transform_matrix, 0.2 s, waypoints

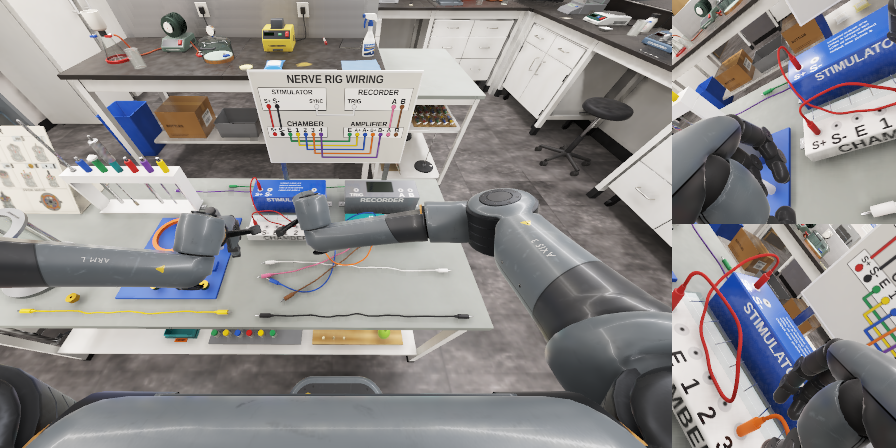R 597 92 95, 19 -9 -98, 91 38 15, 30, tips 17 25 124, 26 75 125, 6 69 124, -13 40 66. L 470 270 130, -1 0 -100, -92 -39 1, 10, tips 17 -28 108, 26 -64 109, 6 -44 75, -13 -40 66. Base. Head 0 52. Camera 125 2 663, 62 0 -79, 0 -100 0
right matrix: -0.354 0.915 0.194 0.597 0.922 0.376 -0.090 0.092 -0.155 0.147 -0.977 0.095; gripper: 0.030; thumb: 0.017 0.025 0.124; index: 0.026 0.075 0.125; middle: 0.006 0.069 0.124; ring: -0.013 0.040 0.066
left matrix: 0.393 -0.920 -0.014 0.470 -0.920 -0.393 0.001 0.270 -0.007 0.013 -1.000 0.130; gripper: 0.010; thumb: 0.017 -0.028 0.108; index: 0.026 -0.064 0.109; middle: 0.006 -0.044 0.075; ring: -0.013 -0.040 0.066
base: 0.000 0.000 0.000
head: 0.000 0.907

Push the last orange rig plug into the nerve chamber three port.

right matrix: -0.343 0.920 0.188 0.601 0.931 0.360 -0.062 0.054 -0.125 0.154 -0.980 0.120; gripper: 0.028; thumb: 0.016 0.025 0.124; index: 0.026 0.069 0.125
left matrix: 0.463 -0.886 -0.015 0.459 -0.886 -0.463 0.005 0.242 -0.011 0.011 -1.000 0.117; gripper: 0.009; index: 0.025 -0.065 0.109
base: 0.000 0.000 -0.001
